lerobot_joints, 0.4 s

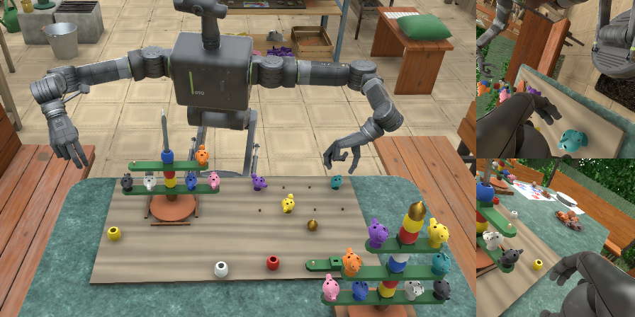R joints 95 61 -61 88 99 -67 -3, 595 -291 186, 6 24 -97, 85 50 17, 45, tips 15 17 124, 24 76 125, 6 77 125, -10 40 66, -22 39 60. L joints 98 98 -83 91 133 -86 -117, 384 489 87, 39 -9 -92, 21 98 0, 53, tips 15 -13 124, 24 -81 125, 6 -81 125, -10 -40 66, -21 -39 59. Torso joints 155. Base. Camera 1520 296 999, -77 -10 -63, -14 99 2
{"right_j1.pos": 94.8, "right_j2.pos": 61.5, "right_j3.pos": -60.8, "right_j4.pos": 88.3, "right_j5.pos": 98.7, "right_j6.pos": -66.6, "right_j7.pos": -3.0, "right_grip.pos": 46, "right_thumb_x.pos": 15.3, "right_thumb_y.pos": 17.0, "right_thumb_z.pos": 124.2, "right_index_x.pos": 24.1, "right_index_y.pos": 76.4, "right_index_z.pos": 125.1, "right_middle_x.pos": 6.4, "right_middle_y.pos": 76.6, "right_middle_z.pos": 125.1, "right_ring_x.pos": -9.8, "right_ring_y.pos": 40.1, "right_ring_z.pos": 65.6, "right_little_x.pos": -21.5, "right_little_y.pos": 39.3, "right_little_z.pos": 59.6, "left_j1.pos": 98.0, "left_j2.pos": 97.6, "left_j3.pos": -83.0, "left_j4.pos": 91.0, "left_j5.pos": 133.2, "left_j6.pos": -86.1, "left_j7.pos": -117.3, "left_grip.pos": 56, "left_thumb_x.pos": 14.8, "left_thumb_y.pos": -13.0, "left_thumb_z.pos": 124.2, "left_index_x.pos": 24.0, "left_index_y.pos": -81.4, "left_index_z.pos": 125.2, "left_middle_x.pos": 6.3, "left_middle_y.pos": -81.3, "left_middle_z.pos": 125.0, "left_ring_x.pos": -9.7, "left_ring_y.pos": -40.1, "left_ring_z.pos": 65.9, "left_little_x.pos": -21.1, "left_little_y.pos": -39.5, "left_little_z.pos": 59.5, "t1.pos": 155.5, "forward.pos": 0.0, "left.pos": 0.0, "turn_left.pos": 0.0}

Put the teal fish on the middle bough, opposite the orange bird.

{"right_j1.pos": 94.8, "right_j2.pos": 61.5, "right_j3.pos": -60.8, "right_j4.pos": 88.3, "right_j5.pos": 98.7, "right_j6.pos": -66.6, "right_j7.pos": -3.0, "right_grip.pos": 46, "right_thumb_x.pos": 15.4, "right_thumb_y.pos": 16.9, "right_thumb_z.pos": 124.2, "right_index_x.pos": 24.1, "right_index_y.pos": 76.5, "right_index_z.pos": 125.1, "right_middle_x.pos": 6.5, "right_middle_y.pos": 76.7, "right_middle_z.pos": 125.1, "right_ring_x.pos": -9.8, "right_ring_y.pos": 40.1, "right_ring_z.pos": 65.7, "right_little_x.pos": -21.3, "right_little_y.pos": 39.4, "right_little_z.pos": 59.6, "left_j1.pos": 95.1, "left_j2.pos": 95.4, "left_j3.pos": -86.0, "left_j4.pos": 89.3, "left_j5.pos": 133.7, "left_j6.pos": -81.5, "left_j7.pos": -120.8, "left_grip.pos": 44, "left_thumb_x.pos": 15.4, "left_thumb_y.pos": -18.4, "left_thumb_z.pos": 124.3, "left_index_x.pos": 23.5, "left_index_y.pos": -76.4, "left_index_z.pos": 125.2, "left_middle_x.pos": 6.3, "left_middle_y.pos": -77.5, "left_middle_z.pos": 125.1, "left_ring_x.pos": -9.8, "left_ring_y.pos": -40.0, "left_ring_z.pos": 66.4, "left_little_x.pos": -21.2, "left_little_y.pos": -39.3, "left_little_z.pos": 60.0, "t1.pos": 155.4, "forward.pos": 0.0, "left.pos": 0.0, "turn_left.pos": 0.0}
